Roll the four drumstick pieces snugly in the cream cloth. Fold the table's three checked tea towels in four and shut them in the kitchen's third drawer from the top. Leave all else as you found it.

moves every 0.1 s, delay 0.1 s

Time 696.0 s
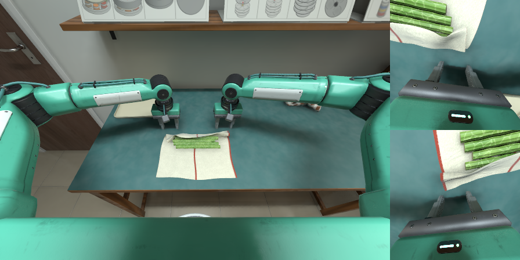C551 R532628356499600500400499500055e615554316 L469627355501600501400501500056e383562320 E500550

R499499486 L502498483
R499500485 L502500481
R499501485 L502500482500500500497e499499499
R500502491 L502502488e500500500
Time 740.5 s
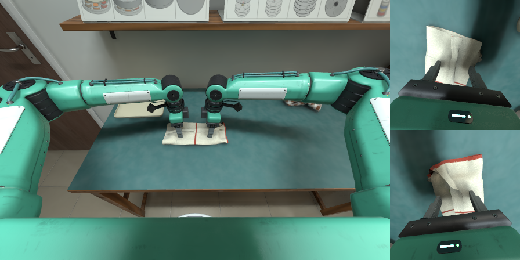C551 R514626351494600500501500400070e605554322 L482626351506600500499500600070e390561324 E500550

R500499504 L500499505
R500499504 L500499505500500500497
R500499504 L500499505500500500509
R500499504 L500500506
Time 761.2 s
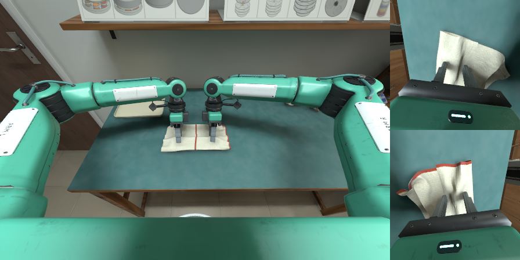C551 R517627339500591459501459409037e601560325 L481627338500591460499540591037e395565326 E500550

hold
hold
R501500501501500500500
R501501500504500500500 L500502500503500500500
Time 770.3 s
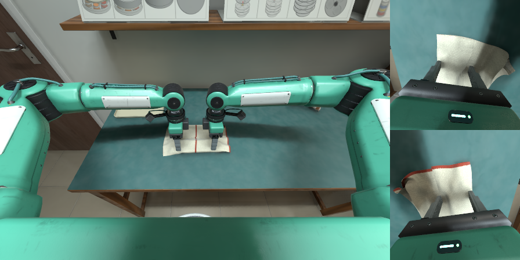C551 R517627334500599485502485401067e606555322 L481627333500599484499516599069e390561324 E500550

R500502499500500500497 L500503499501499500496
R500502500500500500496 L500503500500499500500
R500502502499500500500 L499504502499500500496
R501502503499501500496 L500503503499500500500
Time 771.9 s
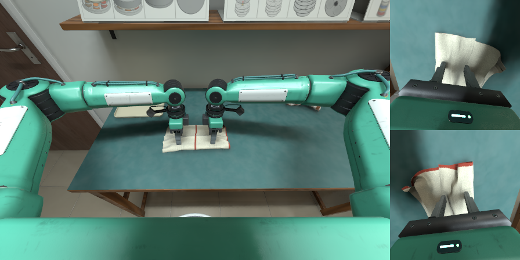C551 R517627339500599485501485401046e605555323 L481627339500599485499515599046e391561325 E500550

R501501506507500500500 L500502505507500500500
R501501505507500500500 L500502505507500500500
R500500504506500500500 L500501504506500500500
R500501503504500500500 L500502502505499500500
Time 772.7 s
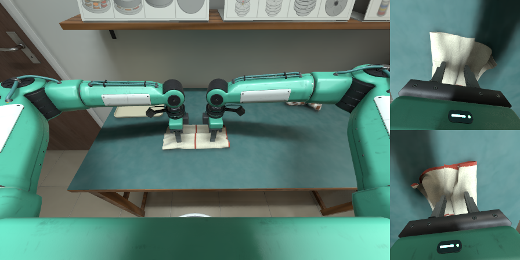C551 R517626342500600494501494400045e605553322 L481626341500600494499506600046e391560325 E500550

hold
hold
hold
R501502499497500500500 L500503499497500500500
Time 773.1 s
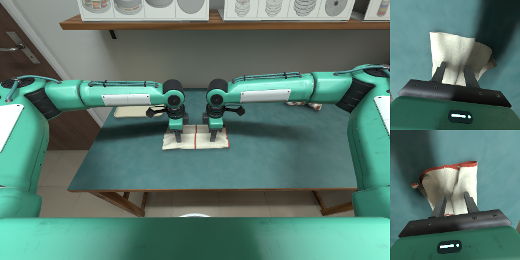C551 R517626342500600494501494400045e605553322 L481626341500600494499506600046e391560325 E500550

R501503499493500500500 L500504499493500500500
R501504500491500500500 L500505500491500500500
R500503499491500500500 L500504499491500500500e504504502
R500503499491500500500 L500504499491500500500
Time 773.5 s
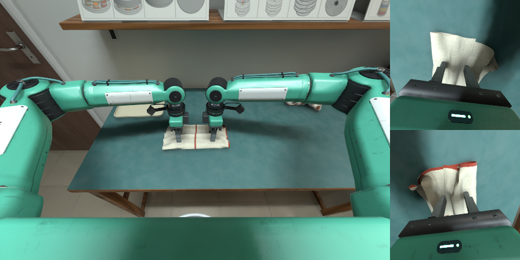C551 R517627341500598481501481402045e604555323 L481627341500598480499520598046e392562325 E500550

R500503499491500500500 L500504499492500500500
R500502499494500500500 L500503499495500500500
hold
hold
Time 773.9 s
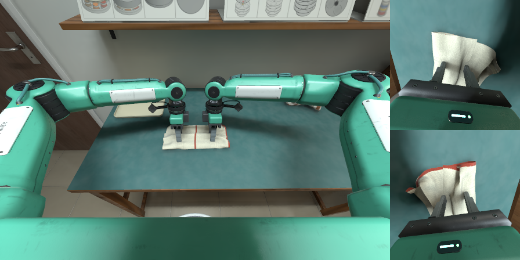C551 R517627341500596474501474404045e603557323 L481627341500597474499526597046e393563326 E500550

hold
R500501500498500500496 L500502500497500500496
R500501501496500500500 L499502501495500500500
R500501502495500500496 L500502501495500500496
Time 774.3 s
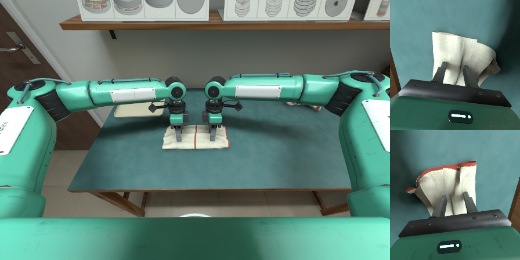C551 R517627342500596471501471404041e602558324 L481627341500596471499529596041e394564326 E500550

R500501502495500500496 L500503501495500500500
R500501502496500500496 L500503501495500500496
R500501503496500500496 L500503502495500500500
R500501503495500500496 L500503502495500500496
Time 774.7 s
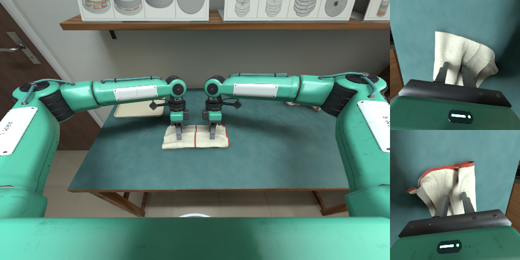C551 R517627343500594465501465406032e601559325 L481627343500594465499535594034e395565327 E500550

R500501503495500500500 L499503503496500500500
R500502503496500500496 L499503503496500500496
R500502502496500500500 L500504503496499500500
R500502501498500499497 L500504501498500500496
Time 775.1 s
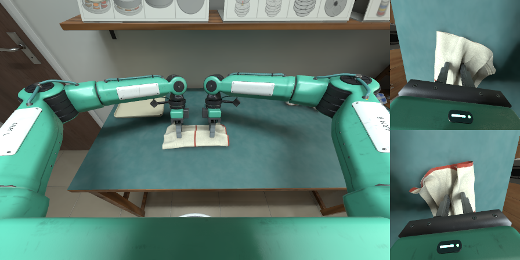C551 R517627344500591459501459409028e599560326 L481627344500591458499542591029e397566327 E500550

L500504500500500500500
hold
hold
hold
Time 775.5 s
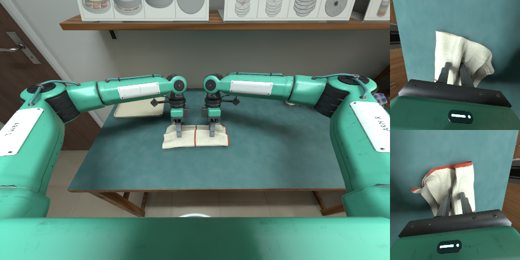C551 R517627344500591458501458409026e598560326 L481627344500591457499543591027e397566327 E500550

R501502499506500501500 L500504498507500500500
R501501498512500501500e507489497 L500503498513500500500
R500501498516500500500 L500502498515500500500
R501501499516500500500 L500502498516500500500e493491497
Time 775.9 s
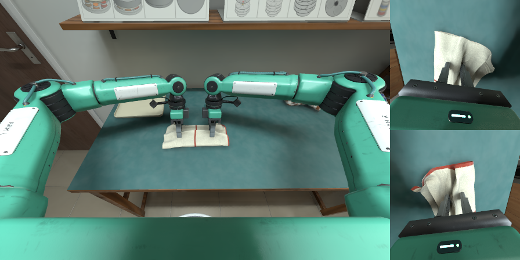C551 R517627344500596471501471404026e601556324 L481626344500595470499530595027e395564326 E500550

R501501499516500500500 L500502499516500501500
R501501499516500500503 L500502499516500500500
R501501499515500500500 L500502499516500500500
R500500499514500500500 L500502499515500500500
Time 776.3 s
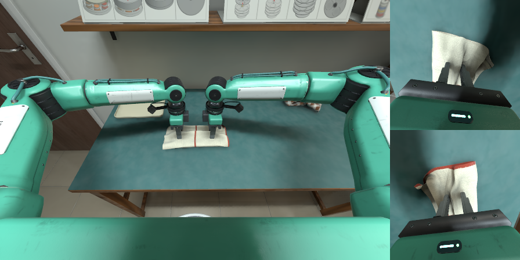C551 R517627344500600492501492400029e605553323 L481627344500600492499508600026e391561325 E500550

R500501496510500500497 L500503496510500500500
R501502492 L500503493
R501502491501500500496 L500503491
R500502490500500500509 L500503491500500500503
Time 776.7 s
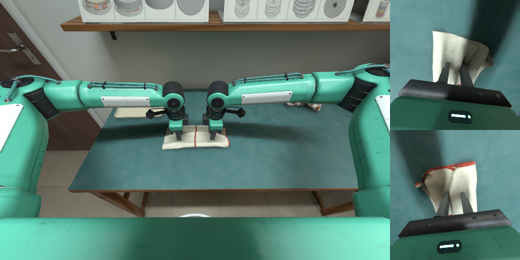C551 R517626342500600501501501400029e606552322 L481627341500600500499500600026e390560324 E500550

R500502489 L500502489
R501502489 L500502489e499499500
R501502490 L500503489e499499500
R500502490 L500503489500500500497
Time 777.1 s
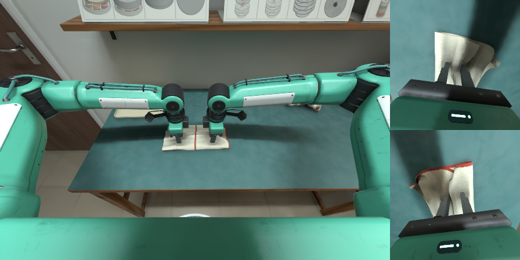C551 R517626338500600500501500400028e607552321 L481626337500600500499500600029e390559324 E500550

R500502490 L499503490
R500502490 L499503490
R500502490 L499503489
R500502490 L499503489
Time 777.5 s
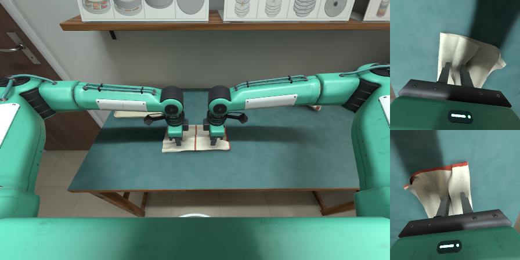C551 R517626334500600500501500400028e607552321 L481626334500600500499500600026e389559324 E500550

R500502489 L500503489
R500503489 L500504489500500500503
R500503489 L499504489
R500503489 L499504489
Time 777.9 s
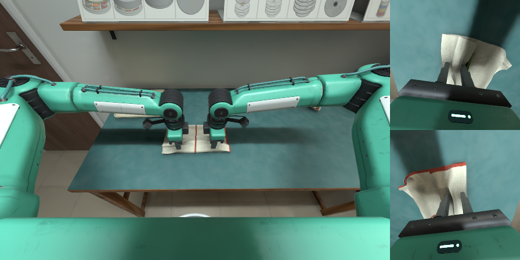C551 R517626330500600501501501400028e608552321 L481626330501600501499499600029e389559324 E500550

R500503489 L499504489500500501497
R500503490 L499504490
R500503493 L499504493499500500500
L499504496
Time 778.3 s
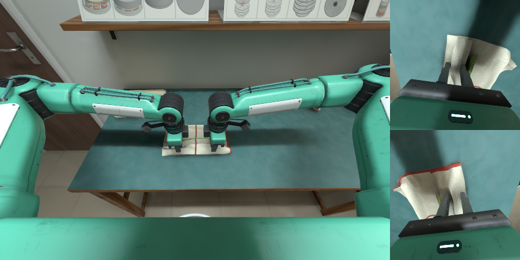C551 R517626327500600501501501400028e608552321 L481626327500600501499499600026e389559324 E500550

hold
hold
L499504499499499500503
hold
